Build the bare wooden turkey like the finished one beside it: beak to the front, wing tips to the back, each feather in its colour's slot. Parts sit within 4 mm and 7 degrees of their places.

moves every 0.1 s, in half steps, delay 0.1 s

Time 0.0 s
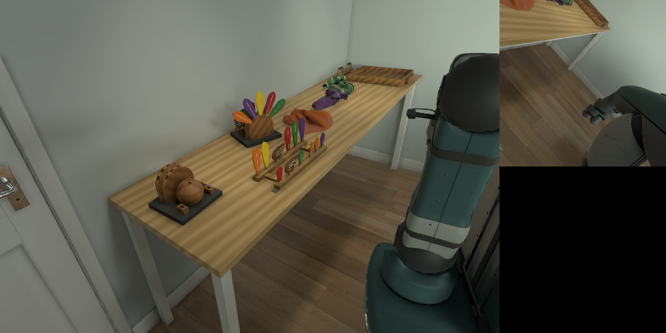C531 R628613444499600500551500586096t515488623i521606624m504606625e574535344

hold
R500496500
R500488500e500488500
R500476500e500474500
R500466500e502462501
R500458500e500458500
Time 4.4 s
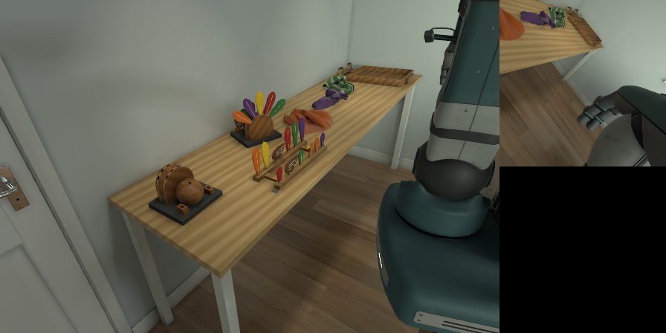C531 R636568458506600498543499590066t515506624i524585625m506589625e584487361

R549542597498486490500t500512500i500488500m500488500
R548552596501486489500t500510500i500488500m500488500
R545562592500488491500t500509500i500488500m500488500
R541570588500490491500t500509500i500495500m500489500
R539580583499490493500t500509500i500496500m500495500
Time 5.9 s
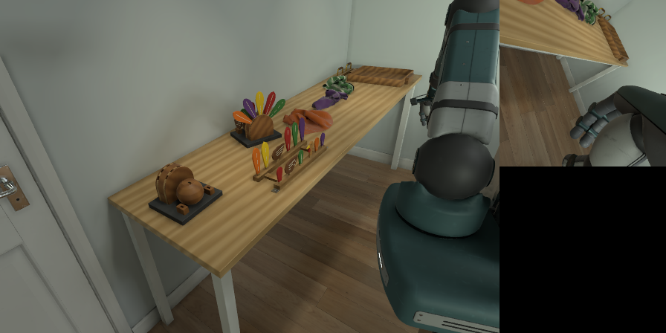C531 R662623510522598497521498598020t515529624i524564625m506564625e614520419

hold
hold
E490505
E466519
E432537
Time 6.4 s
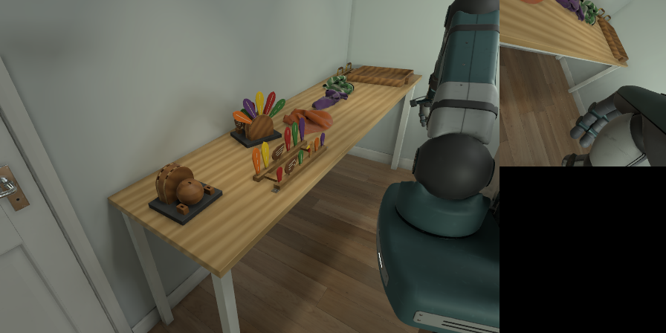C531 R662623510522598497521498598020t515529625i524564625m506564625e614520419

E401554
E381564
E379566
E395557
E428540
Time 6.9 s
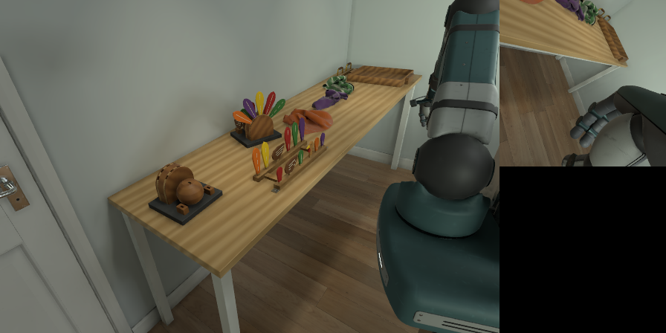C531 R662623510522598498521498598020t515529625i524564625m506564625e614520419

hold
hold
hold
hold
hold
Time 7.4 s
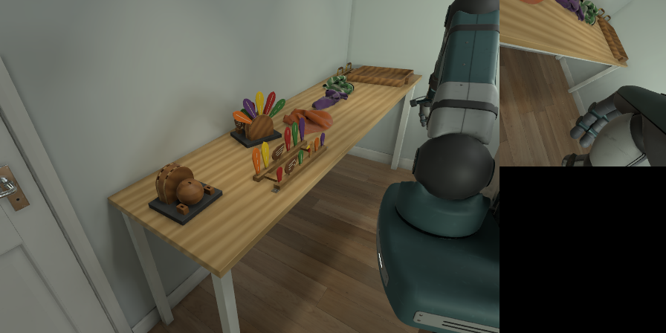C531 R662623510522598497521498598020t515529625i524564625m506564625e614520419

hold
R494500502500498500500
R473504506501492496500
R449506510502484491500
R425508513501476489500
R410510513501472487500
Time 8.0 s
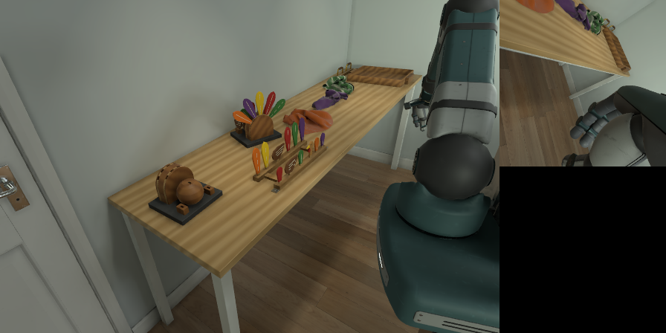C531 R652624512527596501510496599020t515529625i524564625m506564625e610519419

R396510513502468485500
R382512511505464482500
R374514504505462482500
R371512501505460482500
R370512495507460481500
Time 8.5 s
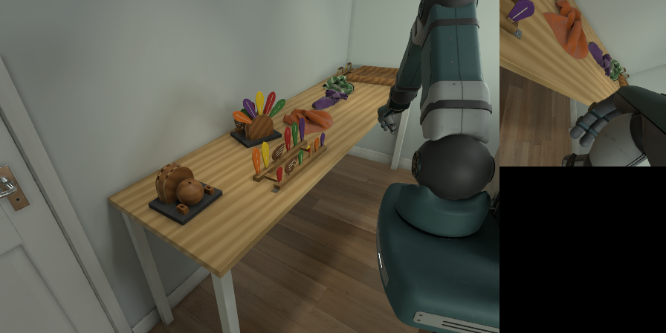C531 R622627514540590516476494597020t515529625i524564625m506564625e598515421

R368512490507460481500
R370512483509460481500
R374512480509460481500
R385512475509464481500
R395510474508466483500
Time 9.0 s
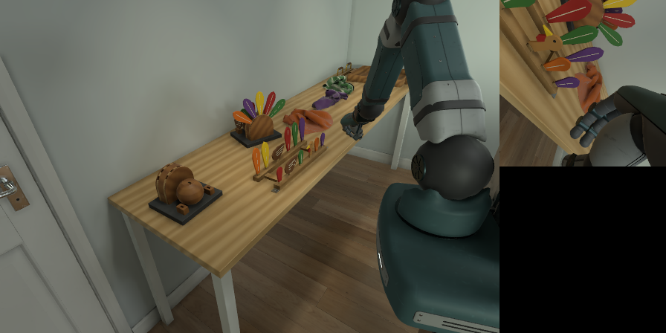C531 R590630510546580539442494581020t515529625i524564625m506564625e584513420

R409506474508472485500
R427504477507476490500
R456504485505486495500
hold
hold
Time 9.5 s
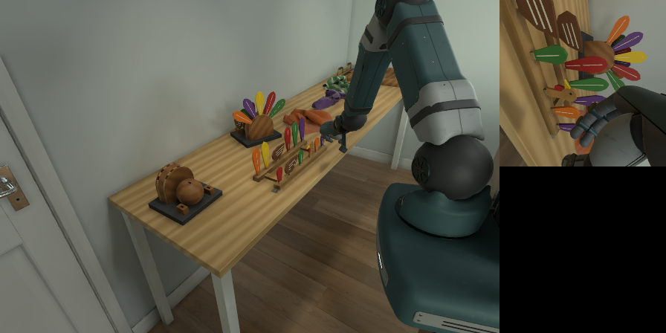C531 R575631506545573551428496570020t515529625i524564625m506564625e577513420

hold
B503500505
B513500519
R496500501 B524501536
B529501545
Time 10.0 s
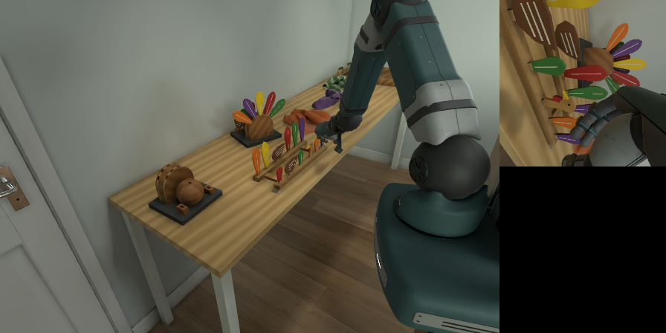C531 R562630506542574553425496566020t515529625i524564625m506564625e569513420

B525501538
B515500521
hold
R504498499
hold
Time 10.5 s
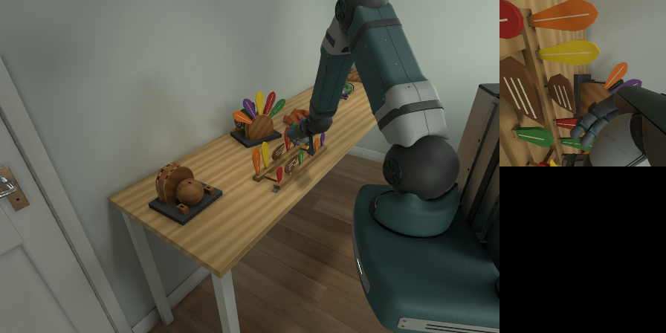C531 R544630505538574556420496560020t515529625i524564625m506564625e557513420

hold
hold
hold
R496518511502498500500
R491540520506498499500
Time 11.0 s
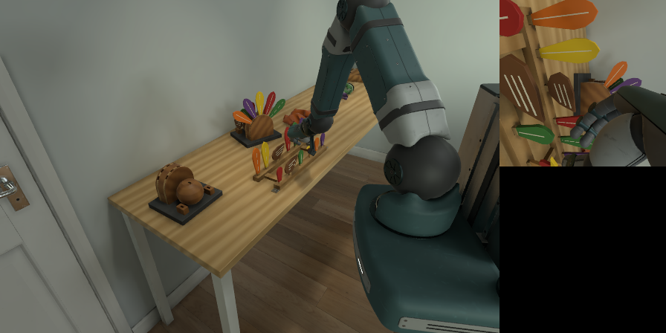C531 R544632506538573556420496560020t515529625i524564625m506564625e557514421

R493556517504498499500
R495558509
R498550500
R498540498
R498524500
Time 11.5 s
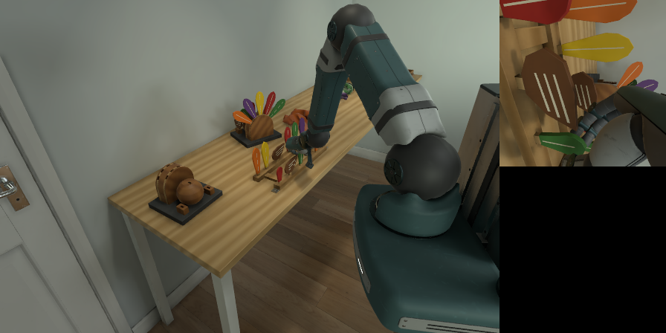C531 R543645509538572558420495559020t515529625i524564625m506564625e555525430

hold
hold
hold
Rt500506500i500496500m500496500
hold
Rt500506500i500496500m500495500
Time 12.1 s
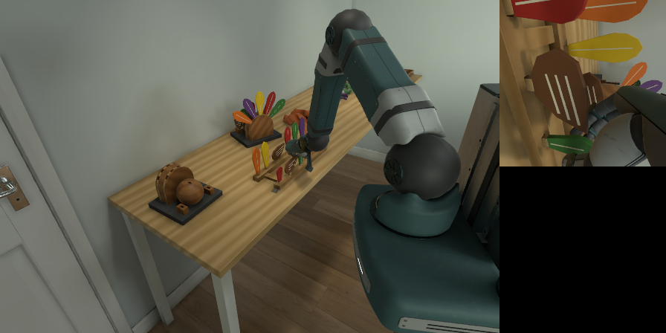C531 R542646509538572558420495559013t515533625i524561625m506561625e555526430

Rt500505500i500496500m500495500
Rt500505500i500496500m500495500
Rt500505500i500496500m500495500
Ri500495500m500495500
Rt500503499i500499500m500499500
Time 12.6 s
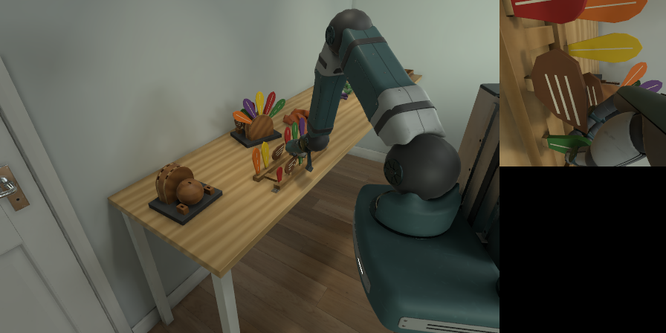C531 R542646509538572558420495559003t515538625i524556626m506556626e555526430

Rt500507497i499499499m500498498
Rt501511495i499497498m500497497
Rt501510496
Rt501509497i499495498m500495498
hold
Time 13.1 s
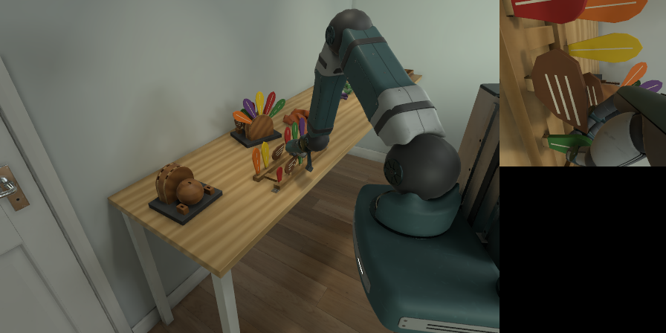C531 R542646509538572558420495559002t515539624i524556625m506556625e555526430

Ri499496499
hold
R500496500
R500474500
R500450500
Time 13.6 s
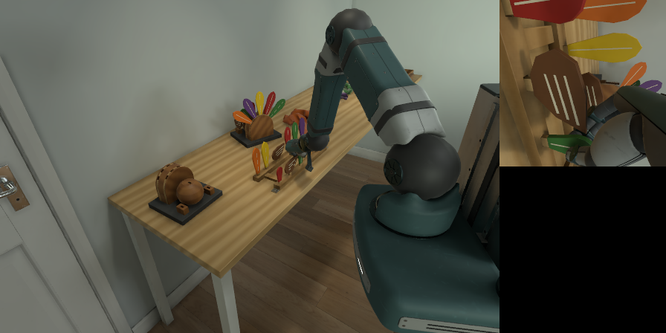C531 R542644509538572558420495559002t516539624i524556625m507555625e555524429

R496428501
R488414502498500500500
R474398504497498505500
R458392506493500507500
R430406509490498512500
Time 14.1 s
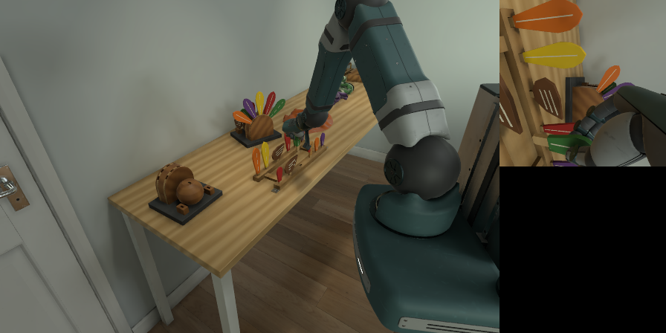C531 R535618510534576556419494559002t516539624i524556625m507555625e556509415

R401426511486498516500
R382454510483498519500
R371472503481498519500
R368484496481500519500
R365490490480500517500
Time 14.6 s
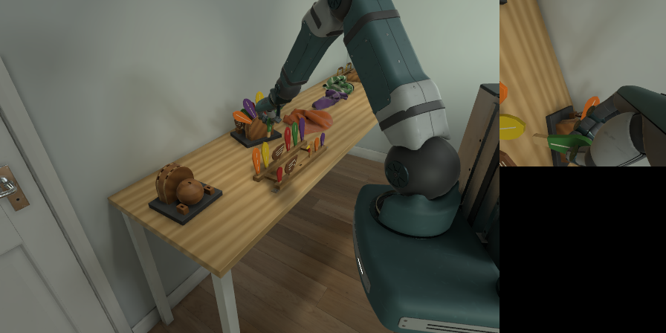C531 R506609510522587544420490559002t516539624i524556625m507555625e548507411

R364494484480500517500
R365498478480500515500
R368498471480500513500
R369496465480500513500
R371492461481502511500
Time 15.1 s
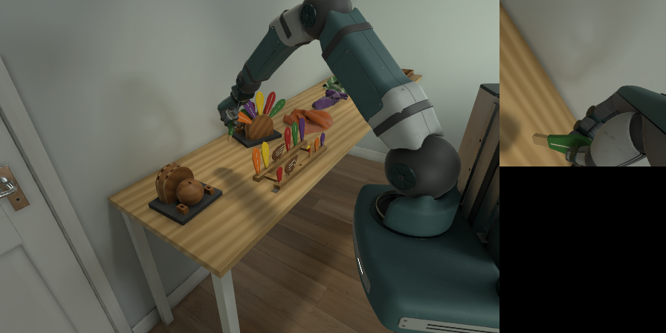C531 R471608504510596526421492561002t516539624i524556625m507555625e534515412

R376492458481502511500
R392502454485500508500
R412516451487500506500
R438530455491498505500
R460538462
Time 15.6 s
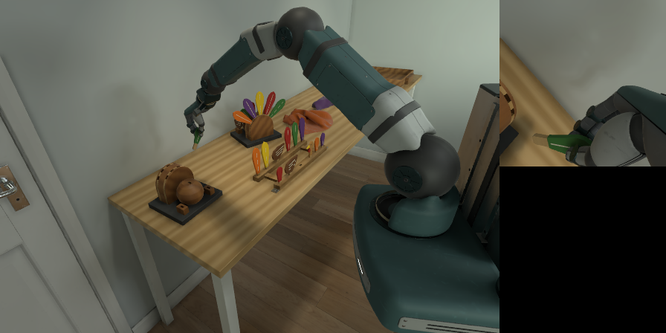C531 R445610492504599513422495562002t516539624i524556625m507555625e523523411

R480528477
hold
hold
hold
R498500500500500500500 B496500503
